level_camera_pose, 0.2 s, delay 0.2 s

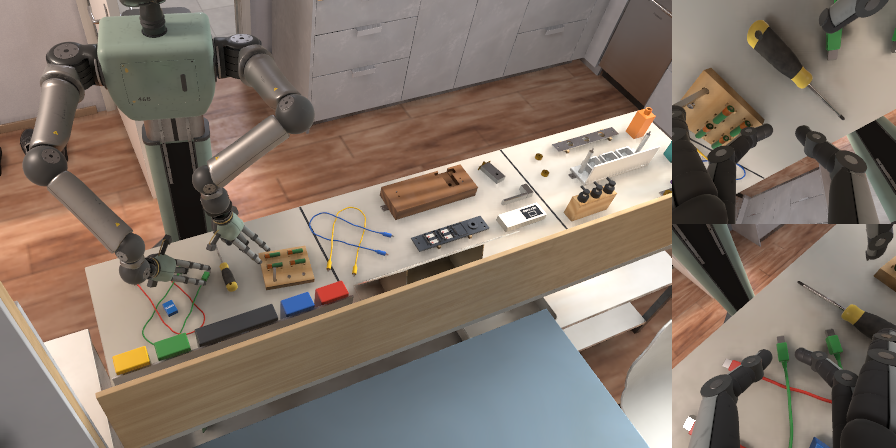R -362 1505 1045, 27 74 61, 93 -4 -36, 26, tips 0 -23 145, 23 99 132, 0 20 146, -23 99 132. L -194 1465 1100, 16 98 11, -88 9 47, 25, tips 0 23 145, 23 -102 129, 0 -21 146, -23 -102 129. Base. Camera 1558, 6 77 63, 100 -7 0
R409876511527574561593496464026t500500500i500500500m500500500r500500500 L451866525516598511412509547025t500500500i500500500m500500500r500500500 B500500500

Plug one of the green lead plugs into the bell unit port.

R410879511525574562594497467026i500503497m500501500r500504497
